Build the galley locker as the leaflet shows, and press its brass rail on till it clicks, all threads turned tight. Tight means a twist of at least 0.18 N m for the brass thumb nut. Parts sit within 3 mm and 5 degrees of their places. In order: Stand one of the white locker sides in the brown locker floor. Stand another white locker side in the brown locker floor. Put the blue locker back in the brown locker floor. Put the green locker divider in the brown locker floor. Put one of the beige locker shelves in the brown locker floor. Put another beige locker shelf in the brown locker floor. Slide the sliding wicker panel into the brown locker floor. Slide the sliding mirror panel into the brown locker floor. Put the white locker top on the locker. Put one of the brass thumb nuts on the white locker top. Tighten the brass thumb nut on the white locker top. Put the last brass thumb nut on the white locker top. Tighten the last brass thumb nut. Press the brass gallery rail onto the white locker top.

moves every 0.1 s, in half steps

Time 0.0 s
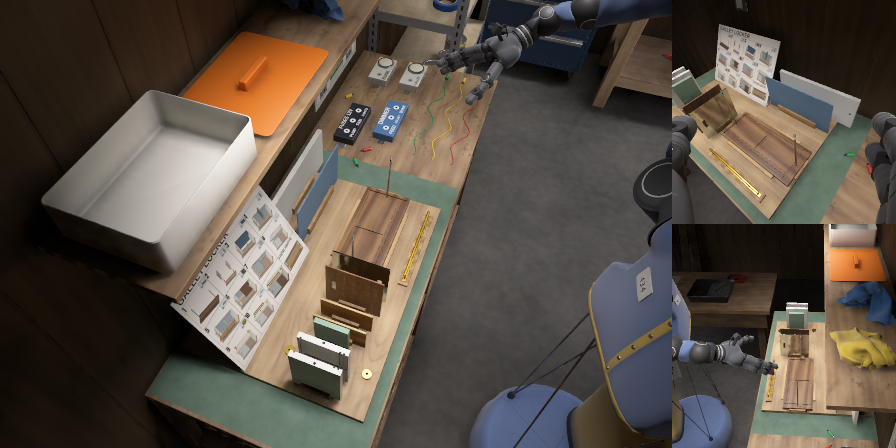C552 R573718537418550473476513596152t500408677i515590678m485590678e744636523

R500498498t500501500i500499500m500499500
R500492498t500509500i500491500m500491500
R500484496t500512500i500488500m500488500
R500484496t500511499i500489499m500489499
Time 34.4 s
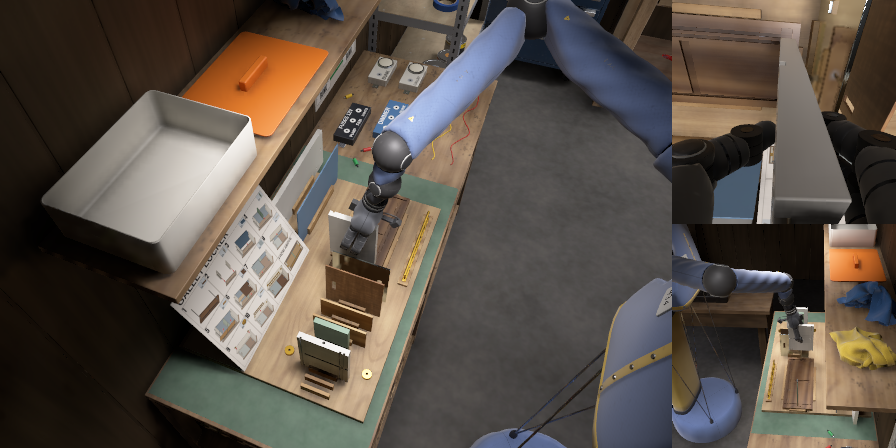C552 R502784453475597508463498407010t500484676i515516677m485516678e598647504

R502496498496504504500
R502496496500502502500
R500498494504500498500
R500498494508498496500
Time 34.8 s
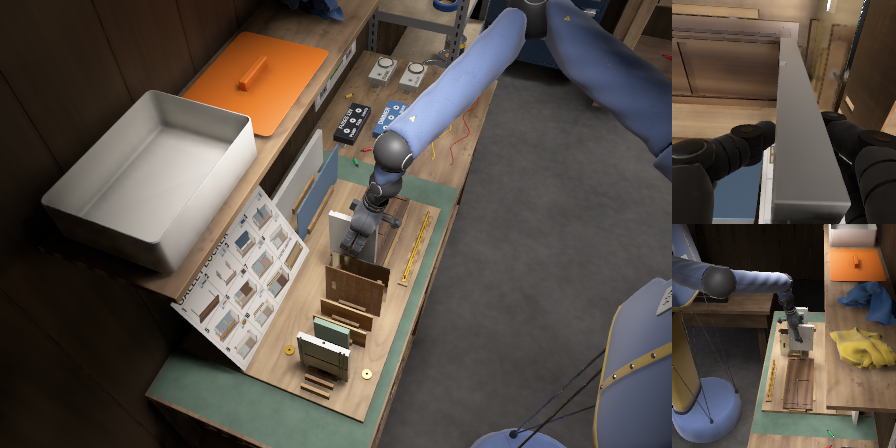C552 R502784453475596509462499408010t500483676i515516677m485516678e598648504

R500498494510496495500
R500498496508496494500
R500498496504500496500
R502498498500504498500
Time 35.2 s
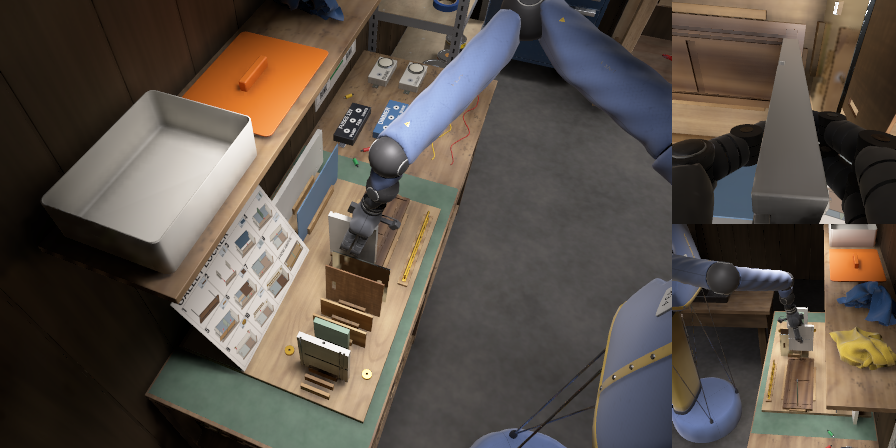C552 R502784453478597512463503407010t500483676i515516677m485515677e594646501

R502496498498504500500
R502498498496502502500
R502498498496500504500
hold
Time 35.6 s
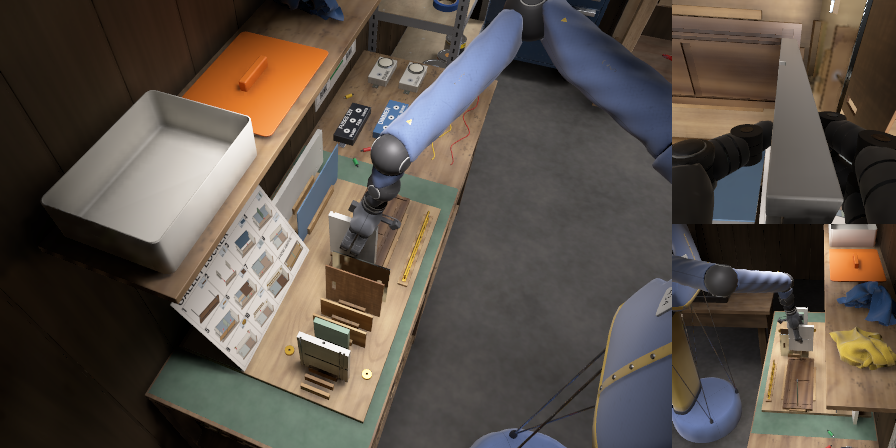C552 R502785453476597510462500408010t500483676i515516677m485515678e596648503

R502496496500498500500
hold
R500496496
hold
hold
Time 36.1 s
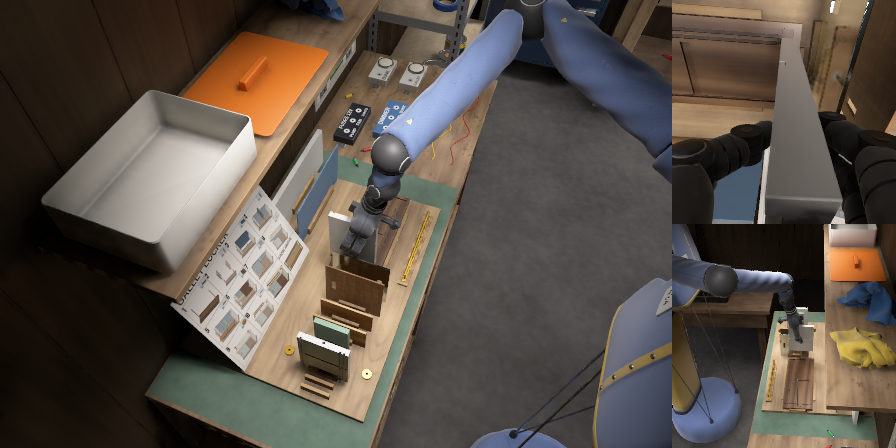C552 R502785453476597510462500407010t500483676i515516677m485515678e596648503

Rt500517492i500487495m500487495
Rt500504498i500497499m500497499
Rt500499500i500501500m500501500
Rt500498500i500502500m500502500
Rt500497500i500503500m500503500
R502498498t500496500i500505500m500505500
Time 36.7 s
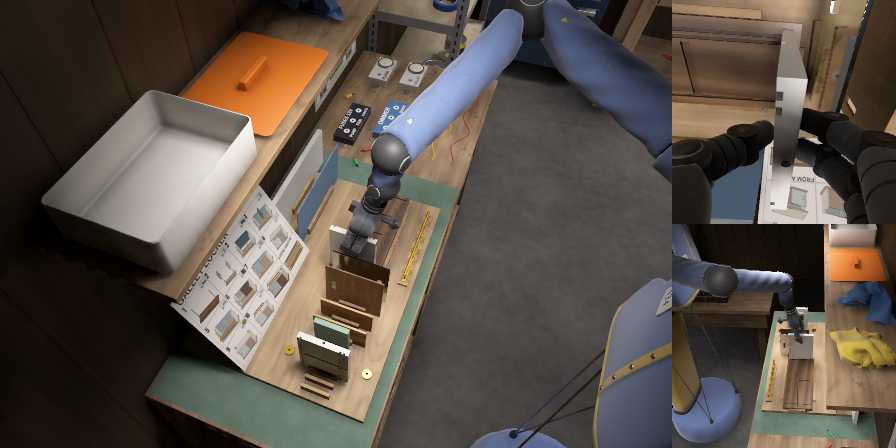C552 R502785453476597510462500407016t500480676i515518678m485518678e596648503

Rt500495500m500505500
hold
Rm500502500
Ri500501500
hold
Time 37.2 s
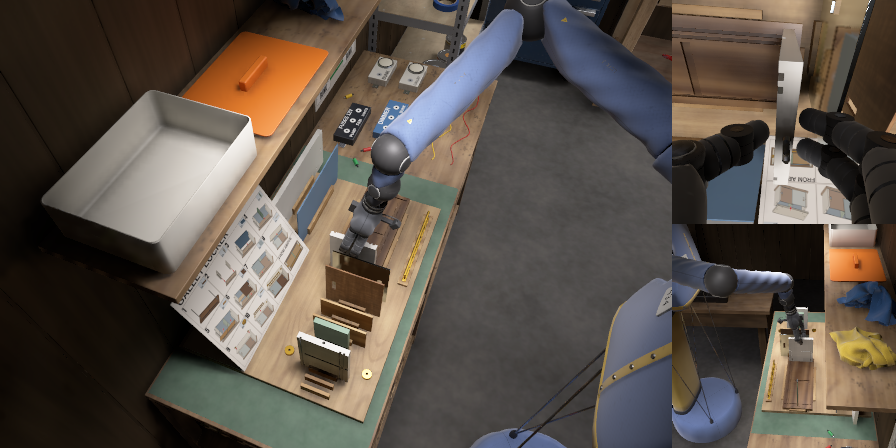C552 R502785453476597510462500407025t500475676i515523678m485523678e596648503

hold
R500474496
R500448494
R500426492e514462501
R501424484e508458494
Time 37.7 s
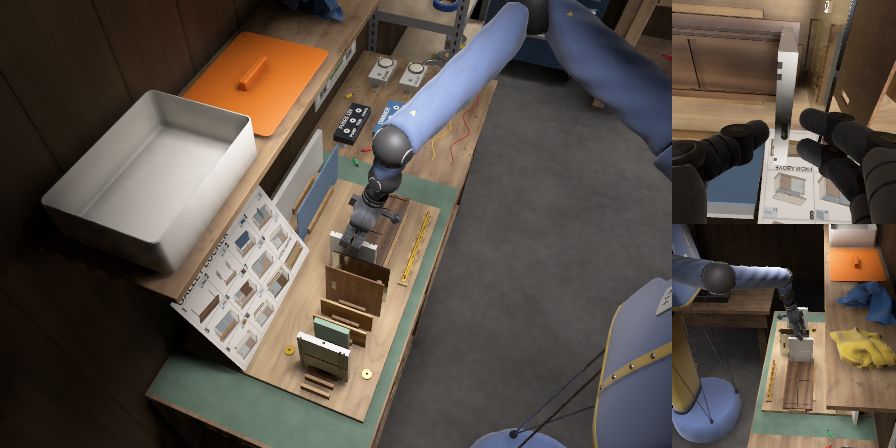C552 R502776453476597510462500407026t500475676i515523678m485523678e598643503

R494432466e493462486
R491452443e473478477
R484474419e452490466
R481492401e434496453
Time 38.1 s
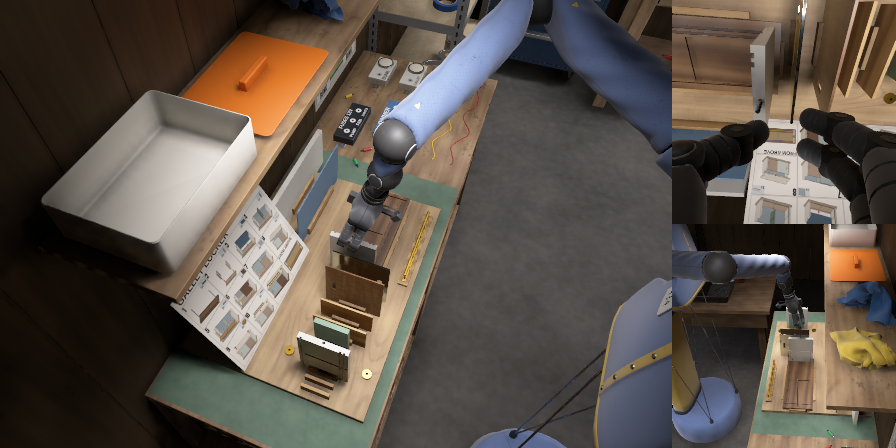C552 R500766443476597510462500407026t500475676i515523678m485523678e593636498

R478498389e427498444
R480498387e427500440
R482498385e427506438
R482496385e429504434
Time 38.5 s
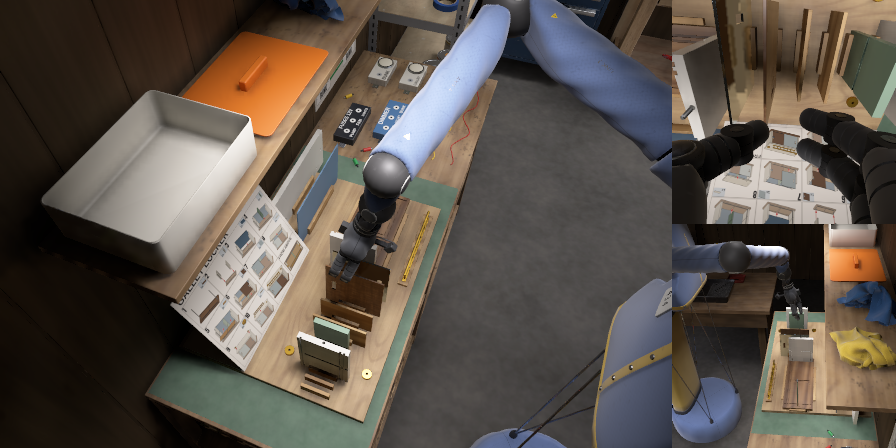C552 R495766420476597510462500407026t500475676i515523678m485523678e577636485

R480498387e431504432
R480500387e434506429
R480498387e436508427
R480500389e438510423
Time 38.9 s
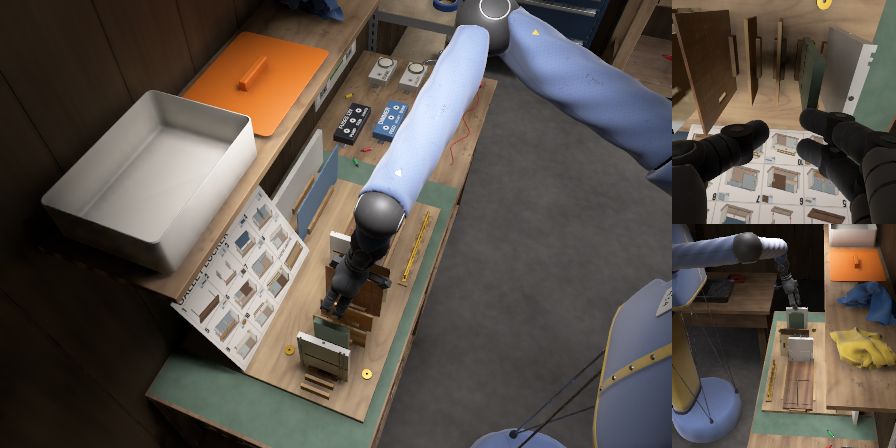C552 R490766397476597510462500407026t500475676i515523678m485523678e563636469

R481508401e445516431
R482520417e455526444
R483536445e464536458
R484548467e473540473
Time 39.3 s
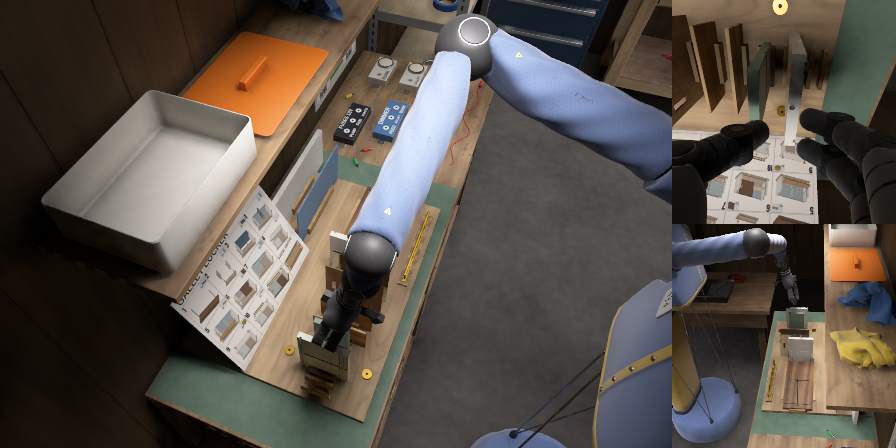C552 R486771380476597510462501407026t500475676i515523678m485523678e552640456

R489548485e483540487
R492536496e492534500
R496520498e498520504
Re500506502
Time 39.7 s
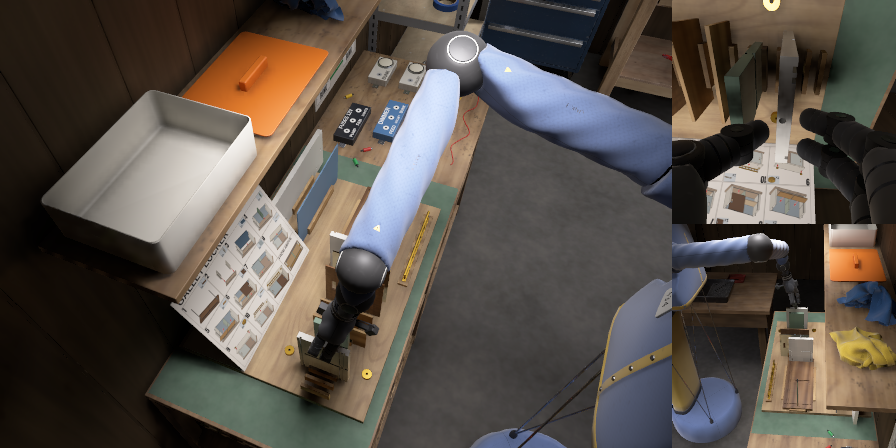C552 R484779379476597510462500407026t500475676i515523678m485523678e549646454

hold
hold
hold
hold
hold
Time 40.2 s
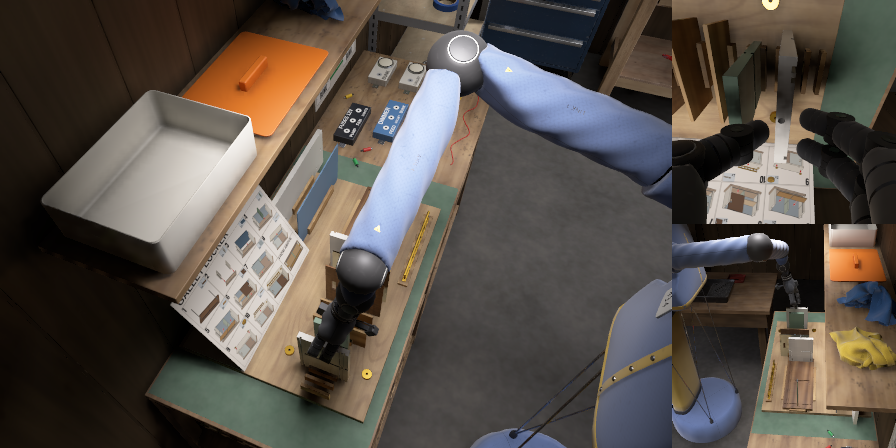C552 R484779379476597510462500407026t500475676i515523678m485523678e549645454

R500510498
R500522498
R498530500
R496530500
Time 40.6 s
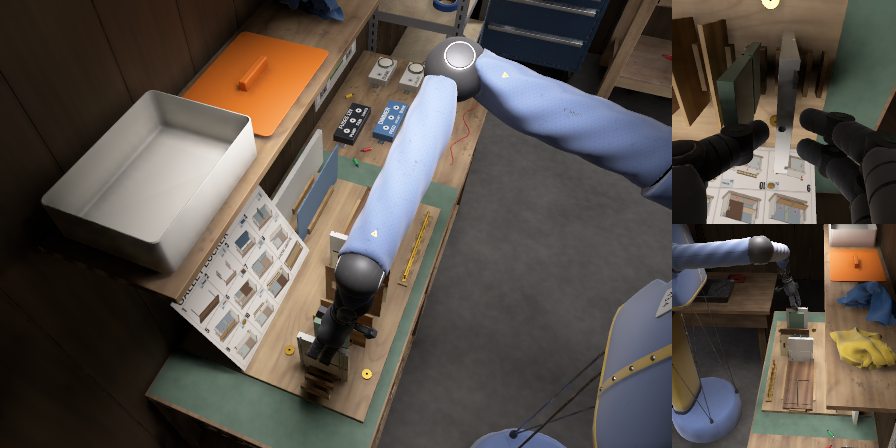C552 R483784379476597510462500407026t500475676i515523678m485523678e549648453

R498526500
R500518498
R500506498
hold
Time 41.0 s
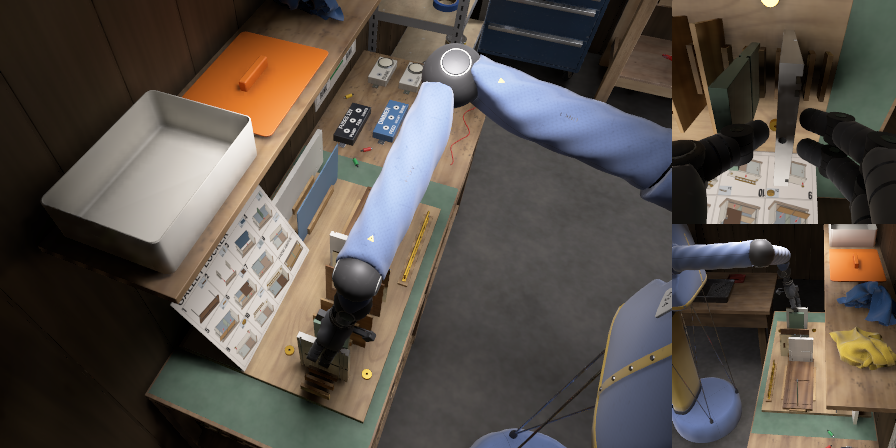C552 R483788380476597510462500407026t500475676i515523678m485523678e548652453

hold
Rt500504500i500496500m500495500
hold
Rt500504500i500496500m500495500
Rt500504500i500496500m500495500
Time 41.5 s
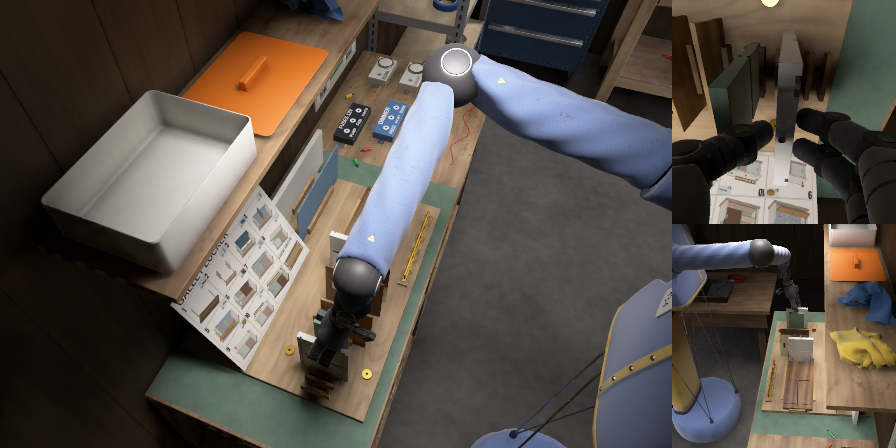C552 R483788380476597510462500407017t500479676i515519678m485518678e548652453

Rt500504500i500496500m500495500
Rt500504500i500496500m500495500
Rt500499500i500495500m500501500
Rt500509497i500493498m500492497
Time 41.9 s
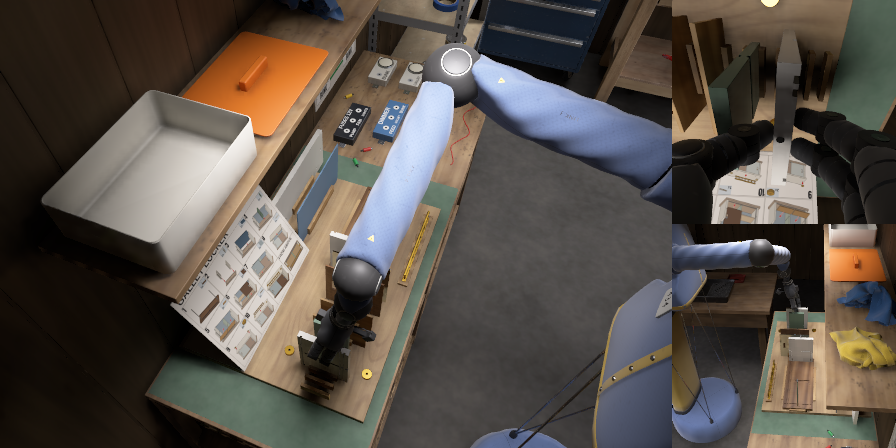C552 R483787379476597510462500407014t500480677i515516678m485516679e548652453

Rt500520491i500487494m500484493
Rt500528486i500481491m500478490
hold
Ri500480491
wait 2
R502474496
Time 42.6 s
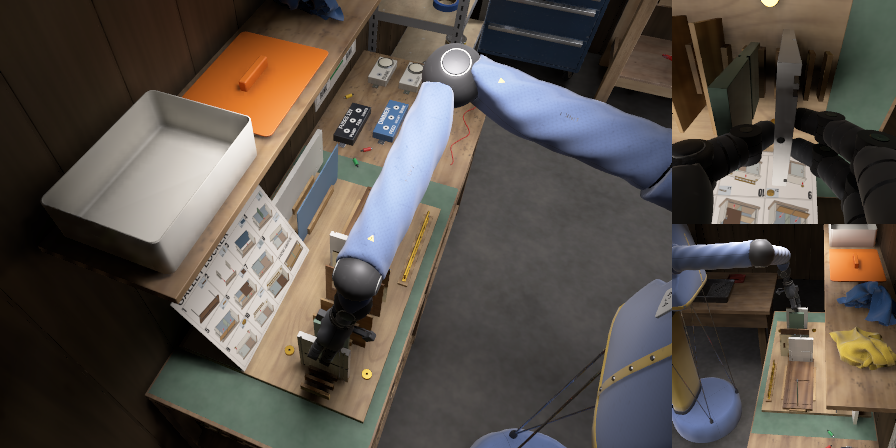C552 R483788380476597510462500407010t500483676i515515678m485515678e548652454

R502448496e508468504
R500420496e514446507
R502404496500500500500e516440505
R502392498e521438511
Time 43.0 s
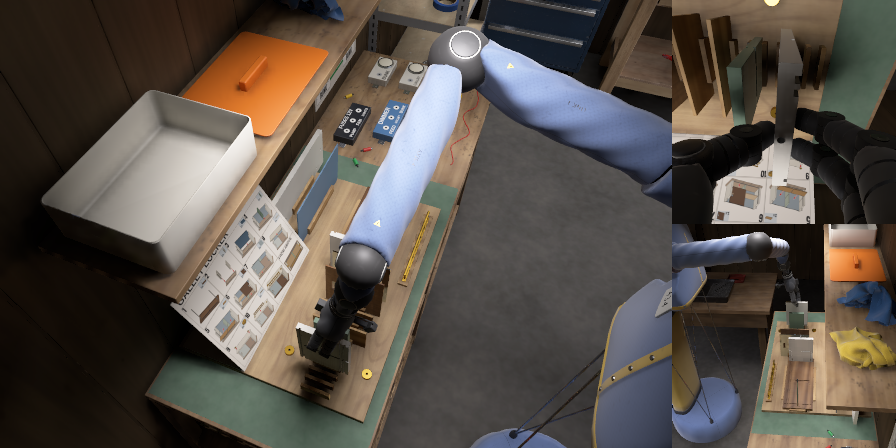C552 R483774380476596510462500407010t500483676i515515678m485515678e551642455

R502388498e522434505
R502386502e526432507
R502384506e530432509
R509392522e539438522
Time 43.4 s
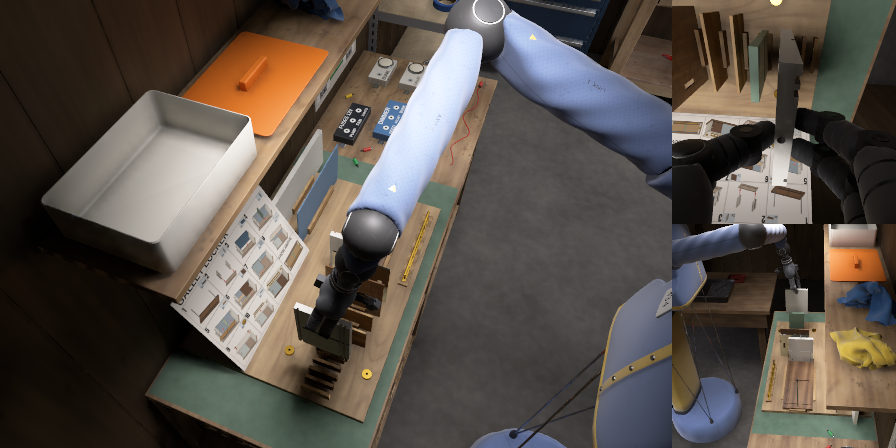C552 R483750381475596509462499407010t500483676i515515678m485515678e557627457

R516400539e548444536
R523418563e557458555
R528438580e565472569
R533464594e568488576
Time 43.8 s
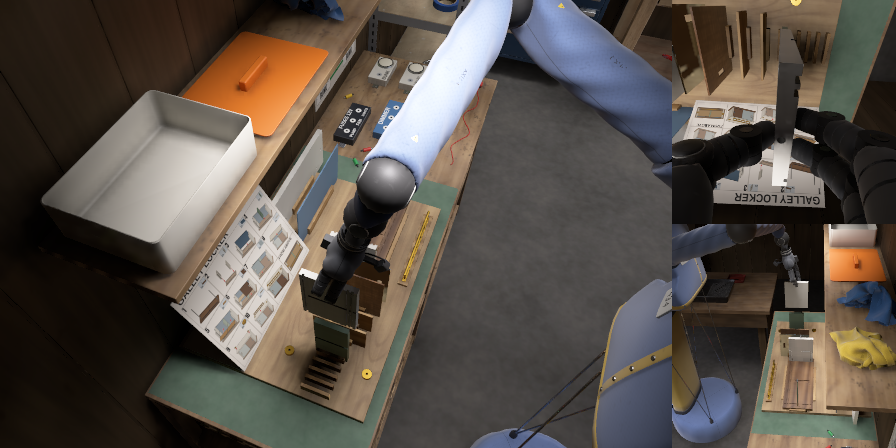C552 R487733393475596509463499407010t500483676i515515678m485515678e569617467

R533480600e572498580
R535492602498500500500e572508578
R535498600e574512578
R537500600e574516574
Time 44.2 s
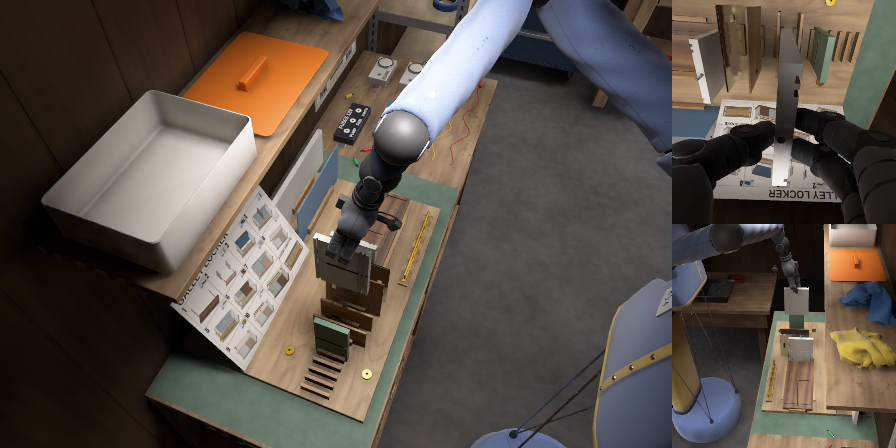C552 R495732415475597508463498407010t500483676i515515678m485515678e585617484

R537500602e577518570
R537500602e581518566
R537500602e581520562
R537500604e583520560
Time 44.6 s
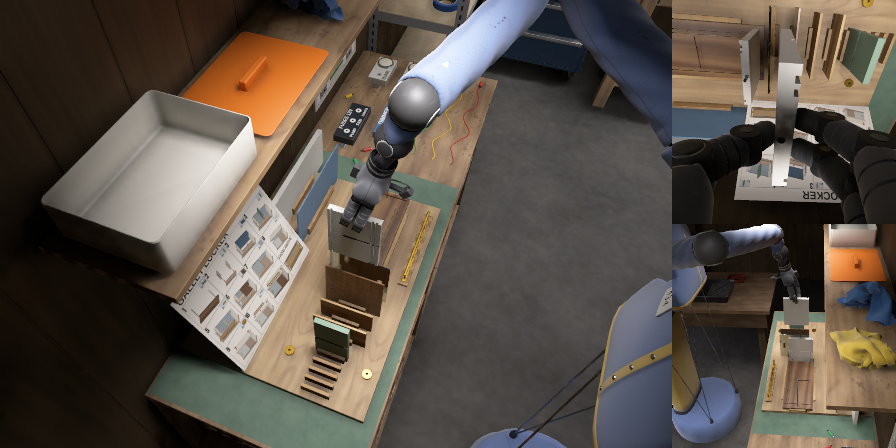C552 R503733437475597508463498407010t500483676i515515678m485515678e602620497

R535498604e583520556
R535498602e582522550
R535500602500500500500e584524546
R535498600e582524542
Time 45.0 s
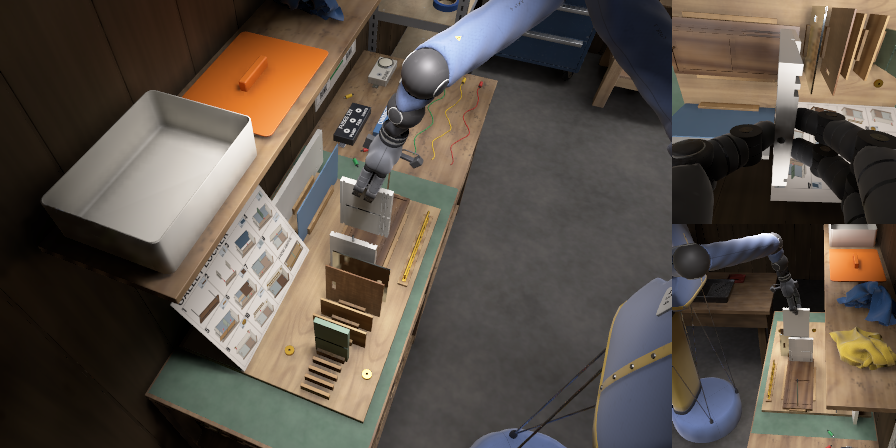C552 R510733459475597507463497407010t500483676i515515678m485515678e620624508

R537498602e582526540
R537498602e580526536
R537500602e578526532
R535498602500502500500e575524528
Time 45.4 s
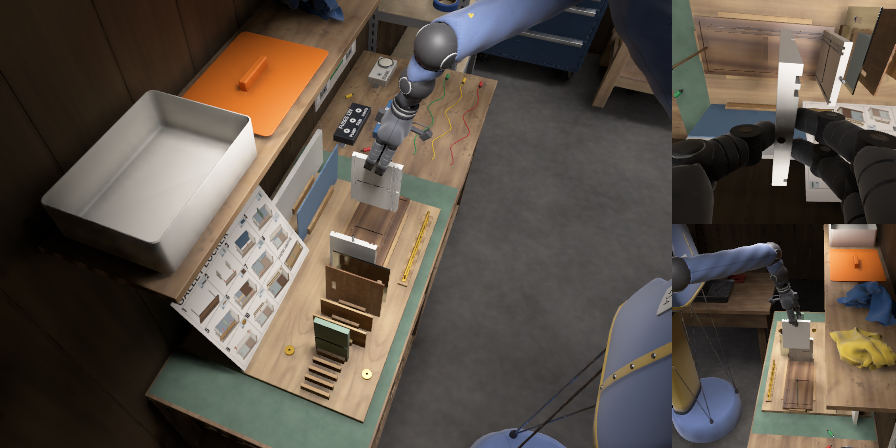C552 R518734481475597507463497407010t500483676i515515678m485515678e637628515

R537498602e571524524
R535498602500500500500e569526521
R535500600e567526519
R535498600e557522515
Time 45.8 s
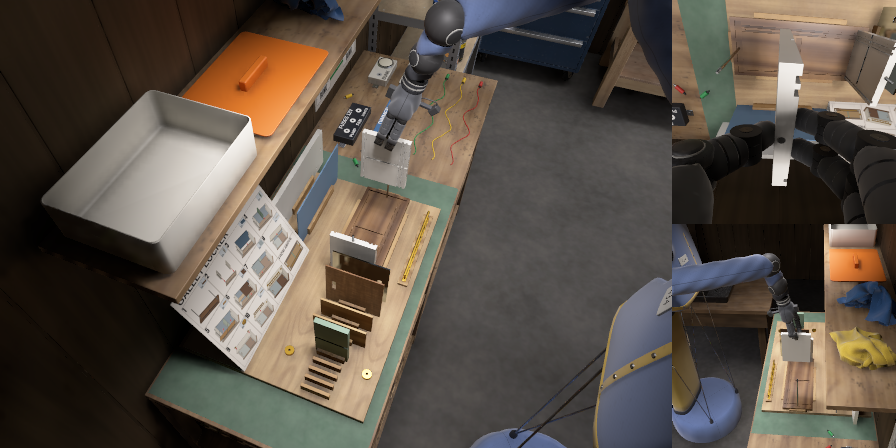C552 R526735503475597506463496407010t500483676i515515678m485515678e651633519

R535498596e551522513
R530498586e544520510
R526498571e534516508
R519496553e526512505
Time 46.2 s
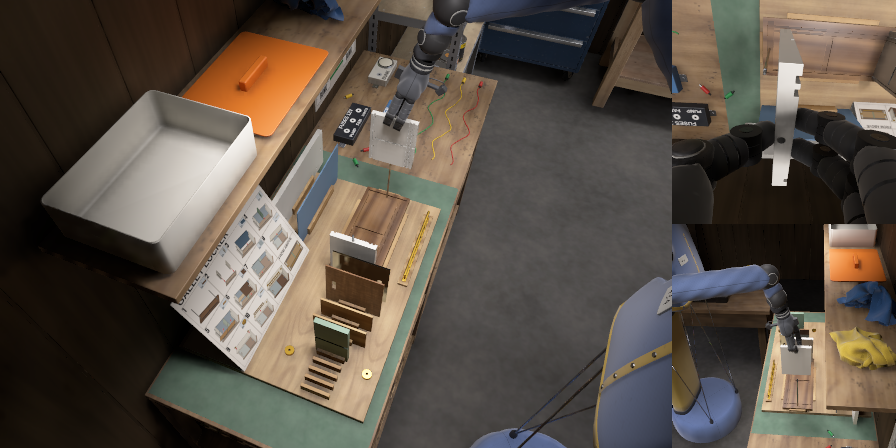C552 R532736522475597505463496407010t500483676i515515678m485515678e661637521

R514496535e516508503
R507496516500500500500e510508503
Re502506502
hold
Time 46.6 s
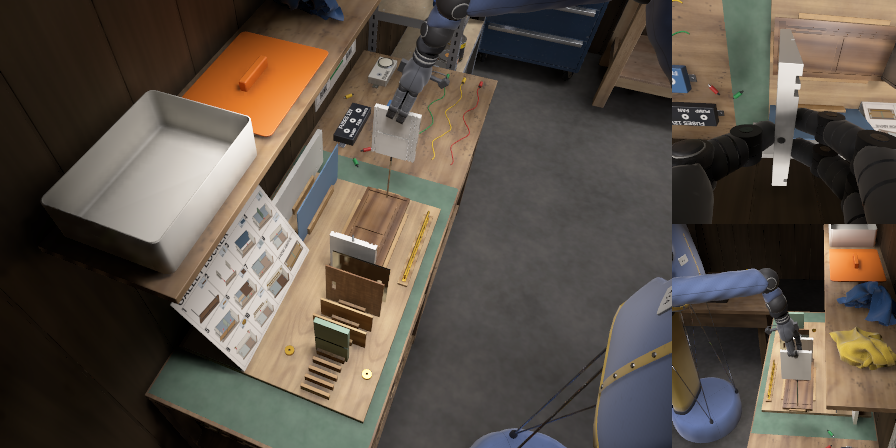C552 R534736527475597505463495407010t500483676i515515678m485515678e663638522

hold
hold
R498492498
R496492498
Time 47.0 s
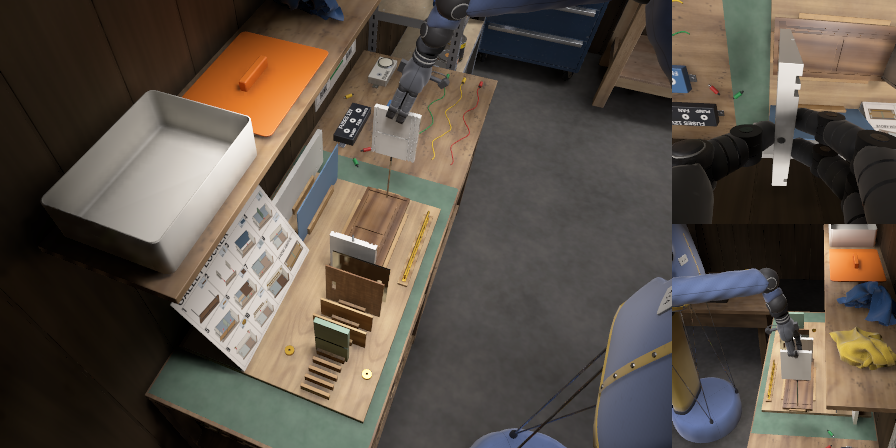C552 R534736528475597505463496407010t500483676i515515678m485515678e663637522

R496492498
hold
Rt500525488i500479490
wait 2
R502496496
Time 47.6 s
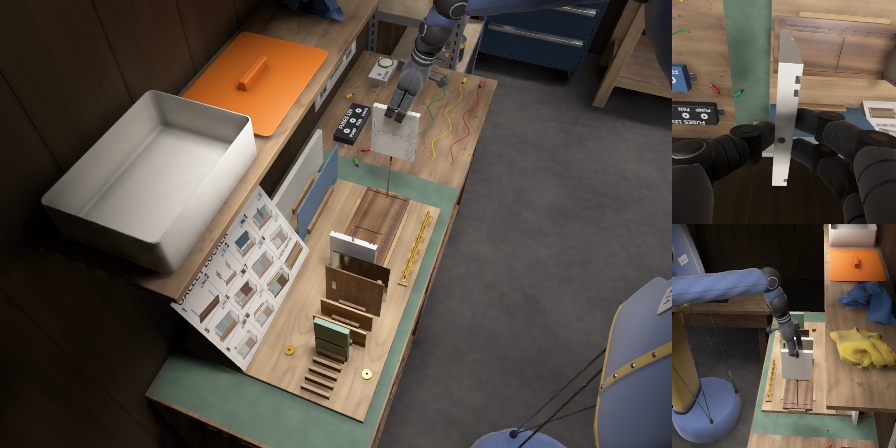C552 R533735528475597505463496407010t500483676i515515678m485515678e662637522

R500500496
hold
R500500496
R502498496
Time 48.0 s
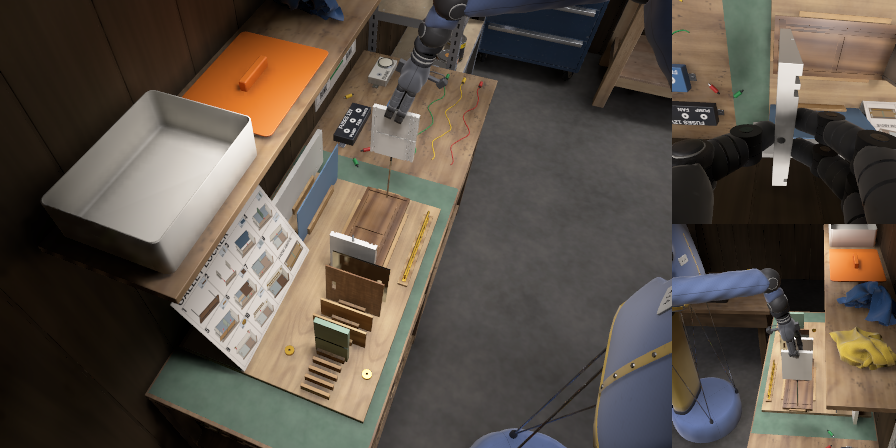C552 R533736528475597505463496407010t500483676i515515678m485515678e662637522

R502498496
R502498496
hold
R500498496
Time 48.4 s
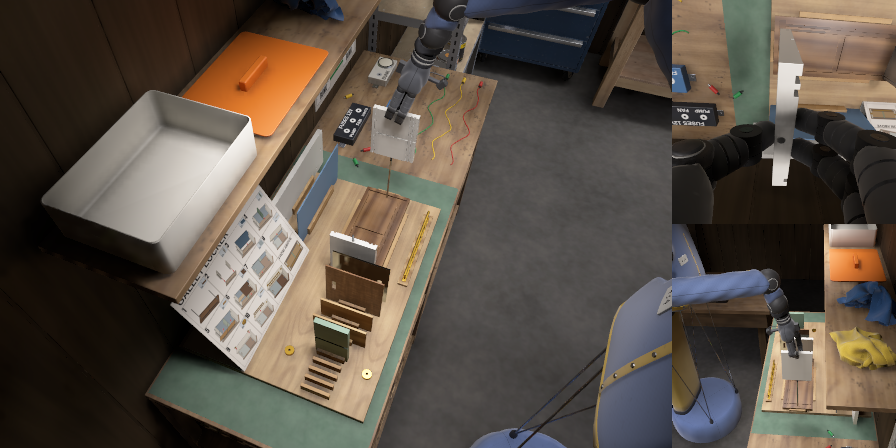C552 R533737528475597505463496407010t500483676i515515678m485515678e662638522

R500498496
R502498496
R502498496
R502500496
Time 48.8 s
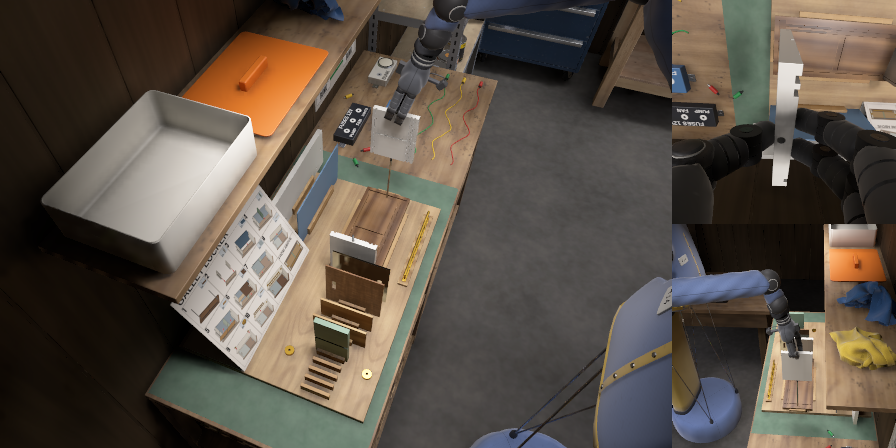C552 R533737528475597505463496407010t500483676i515515678m485515678e662638522

R500500496
R500502496
R502504496
R502506496
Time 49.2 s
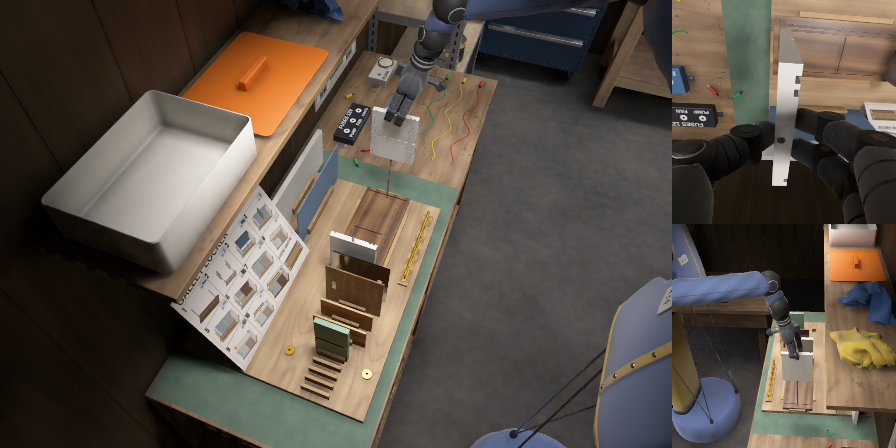C552 R533739528475597505463496407010t500483676i515515678m485515678e662639522

R502508496
R502504496
R502500496
hold
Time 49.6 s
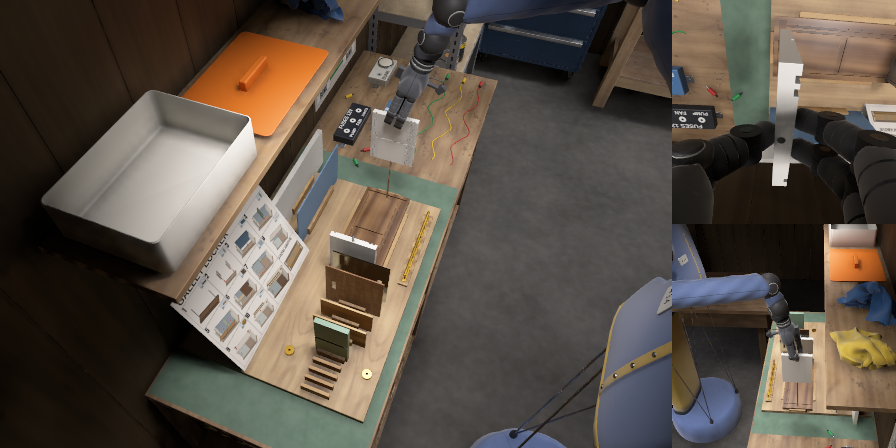C552 R533741528475597505463496407010t500483676i515515678m485515678e662640522

hold
hold
R500504496e496500500
R500514496502500500500e494502500
R500520494
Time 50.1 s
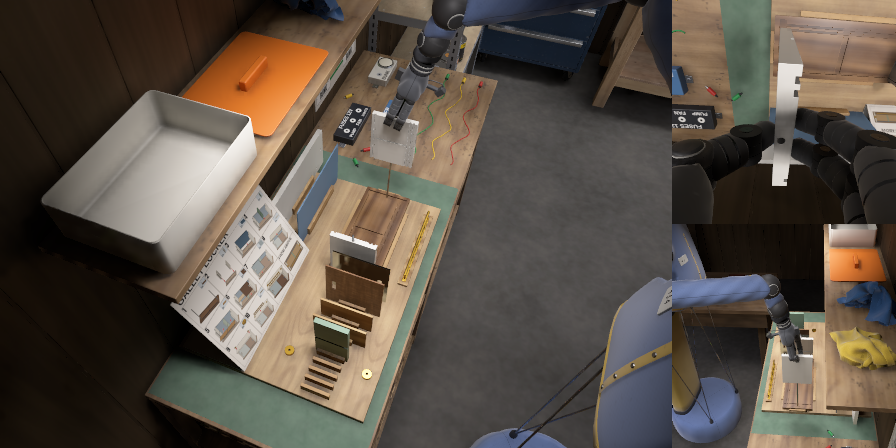C552 R533742528475597506463496407009t500483676i515515677m485515678e661639522

R500526494
R502536496
R500540498502500498500
R502542500
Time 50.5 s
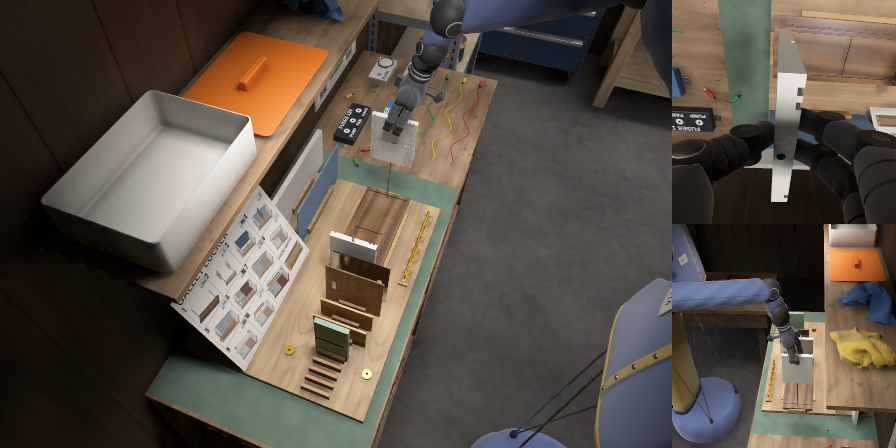C552 R532747527475597507463497407009t500483676i515515677m485515677e660641522

R502546498
R504546498
R504544496
R506544496e494514502
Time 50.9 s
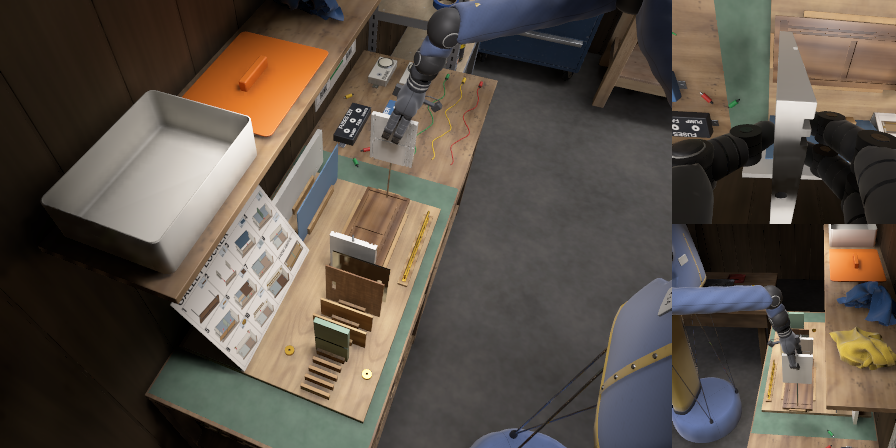C552 R532755527475597507463497407009t500483676i515515677m485515677e659644523

R504544498500500500500
R502546498
R504548498
R504556496
